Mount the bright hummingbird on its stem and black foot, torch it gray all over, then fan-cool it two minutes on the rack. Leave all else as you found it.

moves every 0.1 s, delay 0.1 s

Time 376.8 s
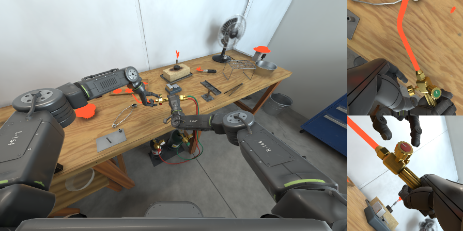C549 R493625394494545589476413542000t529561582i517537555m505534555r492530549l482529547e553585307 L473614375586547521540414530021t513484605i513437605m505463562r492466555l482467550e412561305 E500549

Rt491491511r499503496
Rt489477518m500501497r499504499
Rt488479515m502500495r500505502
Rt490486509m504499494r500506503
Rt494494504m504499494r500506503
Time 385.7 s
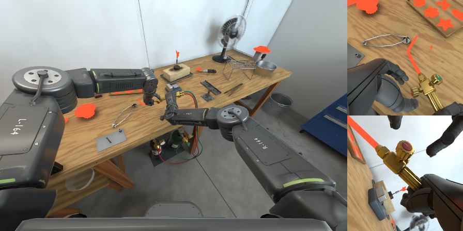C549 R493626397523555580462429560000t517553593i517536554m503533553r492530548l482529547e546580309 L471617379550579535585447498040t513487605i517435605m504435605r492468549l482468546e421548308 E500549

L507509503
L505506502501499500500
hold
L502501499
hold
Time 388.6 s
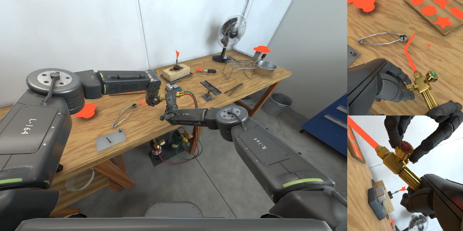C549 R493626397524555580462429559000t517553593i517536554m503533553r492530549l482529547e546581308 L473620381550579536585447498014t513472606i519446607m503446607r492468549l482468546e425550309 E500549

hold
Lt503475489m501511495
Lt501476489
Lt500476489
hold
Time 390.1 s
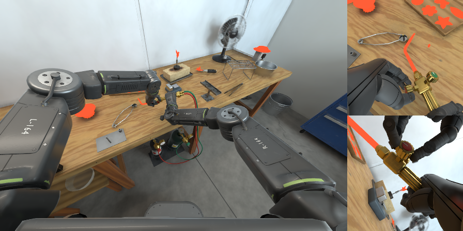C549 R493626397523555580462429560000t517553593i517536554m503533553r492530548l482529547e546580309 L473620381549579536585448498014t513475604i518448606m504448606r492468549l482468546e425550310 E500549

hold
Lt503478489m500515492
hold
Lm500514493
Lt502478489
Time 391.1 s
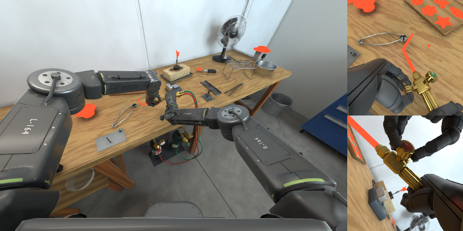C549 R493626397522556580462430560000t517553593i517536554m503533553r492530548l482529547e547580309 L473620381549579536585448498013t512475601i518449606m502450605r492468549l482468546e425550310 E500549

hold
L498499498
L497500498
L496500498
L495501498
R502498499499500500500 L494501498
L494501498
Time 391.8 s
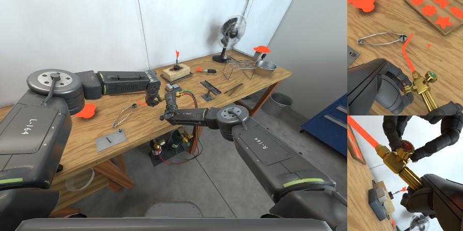C549 R493626397523555580462430560000t517553592i517536554m503533553r492530548l482529547e546580309 L472620381550579536585447498013t512476600i518451605m502451604r492468549l482468546e425551309 E500549

L495501498
R503498500
hold
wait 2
L496501498
L495502499
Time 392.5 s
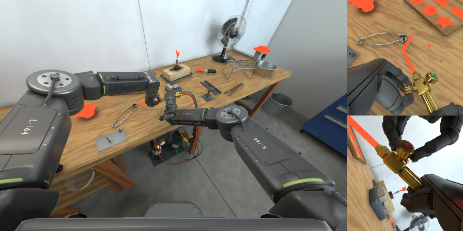C549 R492626397523555580461430560000t517553593i517536554m503533553r492530548l482529547e546580309 L472621381550579535585447497013t512477601i518452605m502452604r492468549l482468546e424551309 E500549

L494503499
L494503500
L494503500
L494504500
L494503499t505476490
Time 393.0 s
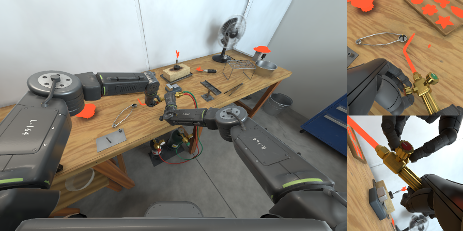C549 R492626397524555580461430560000t517553593i517536554m503533553r492530549l483529547e545581308 L471622381550579535585447497013t511479601i518453605m502453604r492468549l482468546e424551309 E500549

hold
Li499509496
Li499510496m501507496
Lt504474489i499510495
Lm502508495
hold
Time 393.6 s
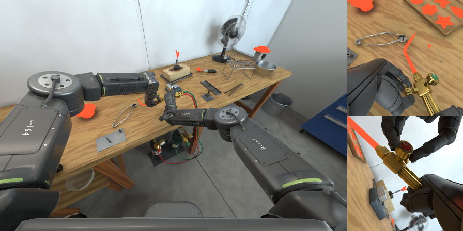C549 R492626397525555580461430560000t517553593i517536554m503533553r492530548l483529547e545581308 L471622381550579536585447497013t512480601i518454604m502454604r492468549l482468546e424552309 E500549

hold
L497499497
L499496496
L501494495
L503494496
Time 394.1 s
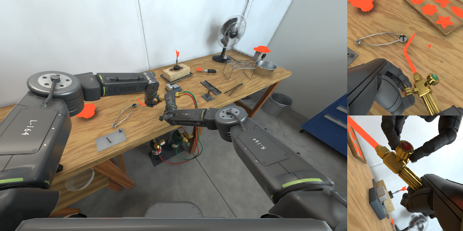C549 R493626397525555580461430560000t517553592i517536554m503533553r492530548l483529547e545581308 L471622381550579535585447497014t512480601i518454604m503454604r492468549l482468546e424552309 E500549

L504494497
L505495498
hold
L502496498t504477489
hold
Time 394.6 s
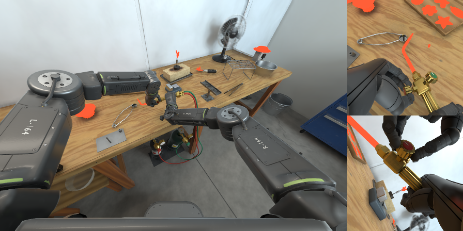C549 R493626397523556580462430560000t517553592i517536554m503533553r492530548l482529547e547580309 L472620381550579535585448498013t512477600i518452605m503451604r492468549l482468546e425551310 E500549

Lt503479489m501511494
hold
Lt502480489
Lt500496498i500498499m500496500
Lt502503502i500493500m500492499
Lt503509503i498493500m501492499
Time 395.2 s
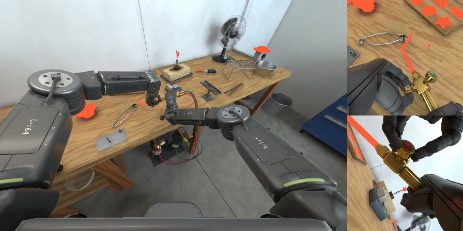C549 R493626397522556580462430560000t517553592i517536554m503533553r492530548l482529547e547580309 L473620381550579535585448498014t512477599i518451605m503450604r492468549l482468546e425551310 E500549

Lt505509503i497493499m501492498
Lt501511503i499490500m500489501
R501498498500500500500 Lt498509502i501488501m499489502
Lt497503501m499493502
hold
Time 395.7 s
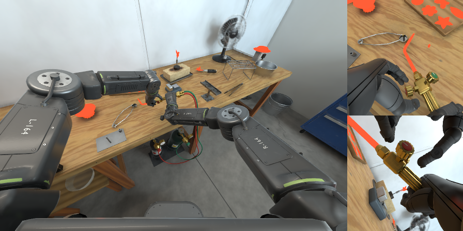C549 R493626397523556580462430560000t517553592i517536554m503533553r492530549l482529547e547580309 L472620381550579536585448498042t515490604i517436605m504435604r492468549l482468546e424551309 E500549

hold
Lt499499501
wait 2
L497492495t500499500i500501500
L493486492
L489480489500499499500
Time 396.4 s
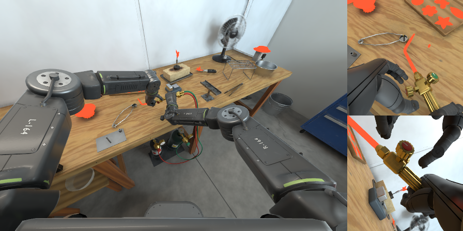C549 R493626397523556580461430560000t517553592i517536554m503533553r492530549l482529547e547580309 L472619380550579535585448498045t513489605i517432605m503432605r492468549l482468546e424550309 E500549

L488479488e485486494
L491483491
hold
hold
R500498499
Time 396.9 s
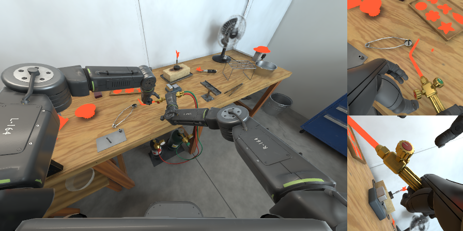C549 R493626397523556580461430560000t517553592i517536554m503533553r492530549l482529547e547580309 L469613377550579536585447498044t513489604i517433605m503432605r492468549l482468546e419546307 E500549

hold
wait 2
Lt500501500i500499500m500501500
Lt500505501i499493501m500511496
Lt499513501i497486501m501521485r500500501
Lt500518499i496483499m502526470r500499504l501500501
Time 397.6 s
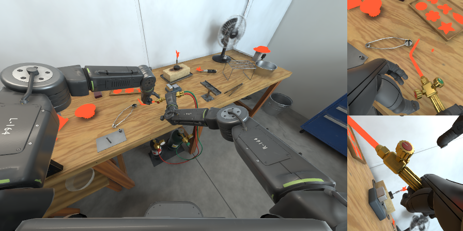C549 R493626397523556580461430560000t517553592i517536554m503533553r492530549l482529547e546580309 L469613377550579536585447499046t513492605i517428606m503439602r492468549l482468546e419546307 E500549

Lt500516497i496486497m502520468
Lt500509498i498493498m501509478l500499503
hold
Li500499500m500501495r500500501l500500502
Lm500500496
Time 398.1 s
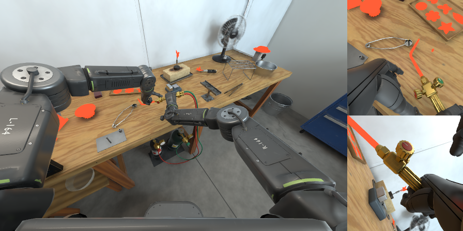C549 R493626397523556580461430560000t517553592i517536554m503533553r492530549l482529547e546580309 L469613377550579536585447499060t512510603i513411604m505463566r492467553l482467549e419546307 E500549

Lt501492500i500505501r500499502l500500501
Lt501489496i500509498
Lt500488493i500512492
Lt500488488i500510489
Lt500488490i500510488
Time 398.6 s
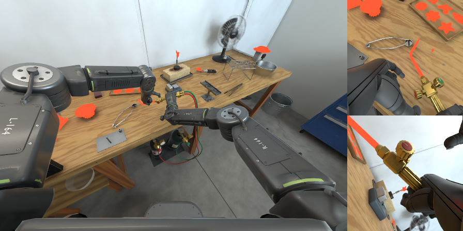C549 R493626397523556580461430560000t517553592i517536554m503533553r492530549l482529547e546580309 L469613377550579536585447499040t513497599i513425600m505463563r492467555l482467550e419546307 E500549

Lt501488494i501510494
hold
Lt500494498i501507498m500500499r500500499l500500499
Lt500500499i500502499r499500500l501500500
Lt500499500i500502500
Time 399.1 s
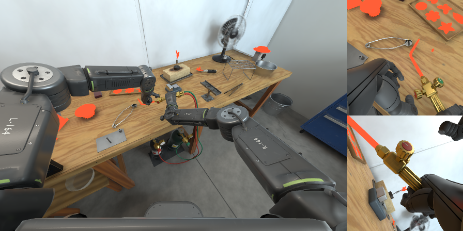C549 R493626397523556580461430560000t517553592i517536554m503533553r492530549l482529547e546580309 L469613377550579536585447499020t514483590i514438591m505463562r492467555l482467550e419546307 E500549

Lr500500501
Lt500497500i501506499r500499500
Lt501488496i502513495m500500498r500500498l500500498
Lt500501500i500499500m500500501r500499500l499500500
Lt500503501m500500501r500500501l500500501
Lr500500501l500500501
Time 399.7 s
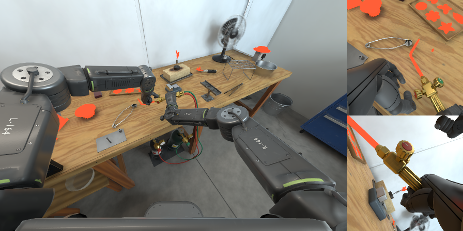C549 R493626397523556580461430560000t517553592i517536554m503533553r492530549l482529547e546580309 L469613377550579536585447499009t514476589i515446589m505463561r492466554l482467549e419546307 E500549

hold
hold
R501497496501498501500 L501500496498500497500
R501497494502496501500 L502500495495499494500
R502496492504492502500 L503502492492498488500
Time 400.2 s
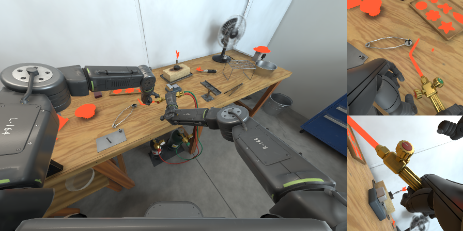C549 R493626397522555580461429559000t517553592i517536554m503533553r492530549l482529547e546580309 L469613377551579535584446499018t514482591i514439591m505463562r492466555l482467550e418546307 E500549

R502496490505489503500 L505503490489497484500
R502496489506487503500 L505505488487497481500
R503496488506486503500e521505499 L506506487486498480500
R503495488507486503500 L509506486485501480500
R503495488507486504500 L510506486485504481500
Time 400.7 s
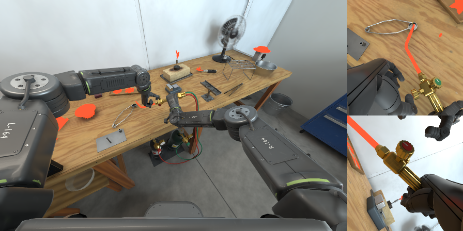C549 R493625393507548587455423546000t517553592i517536554m503533553r492530549l482529547e555581308 L471615373568569524569428513018t514482591i514439591m505463562r492466555l482467550e414552306 E500549

R503495488507486504500 L513507486485508483500
R503496488507486504500 L514507486486511484500
R502496490506488503500 L514507488488511486500
R502497492504490502500 L512506490490510489500
R501497494 L508503493
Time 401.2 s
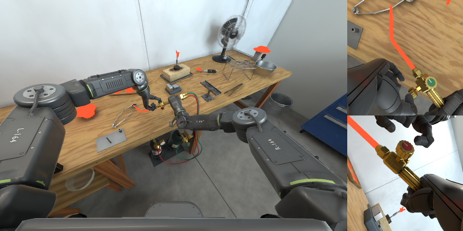C549 R493624390490540591452418531000t517553592i517536554m503533553r492530548l482529547e561582307 L477618368582557504555419519018t514482591i514439591m505463562r492466555l482467550e415559306 E500549

R501497496501496501500 L504501495497503496500
hold
hold
hold
hold
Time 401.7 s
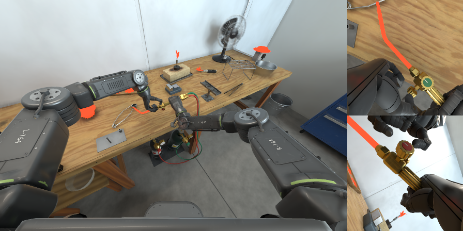C549 R494623389486539591452417528000t517553592i517536554m503533553r492530548l482529547e562581307 L478618367584554500553417520018t514482591i514439591m505463562r492466555l482467550e415561307 E500549

L505502499
L510505500
L515507500
L516507500500500501500
L512505500
hold
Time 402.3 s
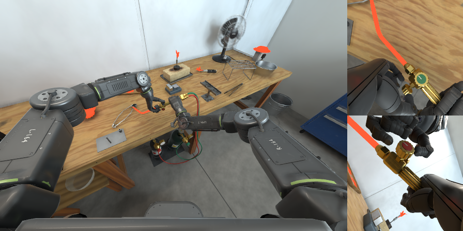C549 R494623389486539591452417528000t517553592i517536554m503533553r492530548l482529547e562582307 L481620367584554500553418520018t514482591i514439591m505463562r492466555l482467550e418562307 E500549

hold
hold
hold
L502501497t500495500i500504501
L503502497
L503502497i500505500
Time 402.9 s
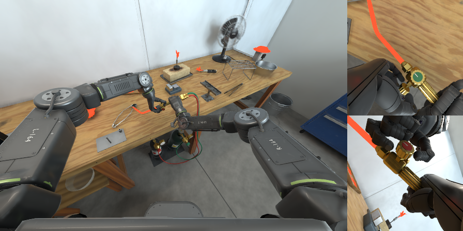C549 R494623389486539591452417528000t517553592i517536554m503533553r492530548l482529547e562582307 L483621367584554500553418520015t514479591i514441592m505463562r492466555l482467550e420562308 E500549

Li501505500
Li501505500
L501499498t500498500i500501500
Lt501497500i500499499
Lt500500499i500503498
